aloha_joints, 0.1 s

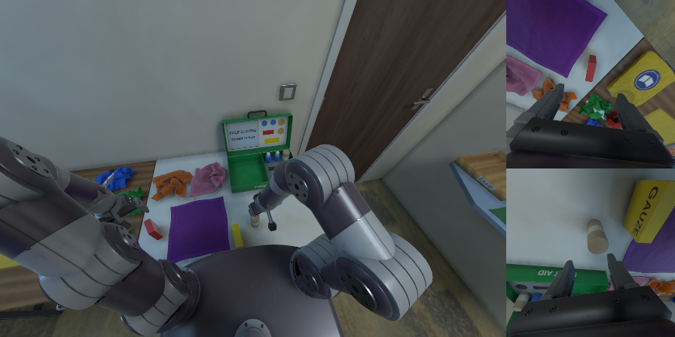R joints -22 -13 70 107 7 -2 -8, 333 -81 140, 29 11 -95, -37 93 -1, 60. L joints 39 20 -3 134 5 19 -14, 325 394 244, 16 9 -98, -48 87 0, 94. Torso joints 728. Base. Head -9 52. Camera 16 -10 837, 61 -9 -78, -15 -99 0
[0.676, 0.343, -0.058, 2.346, 0.082, 0.332, -0.246, 1.00, -0.379, -0.233, 1.229, 1.863, 0.129, -0.031, -0.134, 0.64, 0.728, 0.000, 0.000, 0.000, -0.152, 0.900]

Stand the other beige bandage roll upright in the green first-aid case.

[0.675, 0.342, -0.061, 2.346, 0.083, 0.334, -0.246, 1.00, -0.450, -0.304, 1.307, 1.846, 0.403, -0.014, -0.389, 0.64, 0.727, 0.000, 0.000, 0.000, -0.152, 0.899]
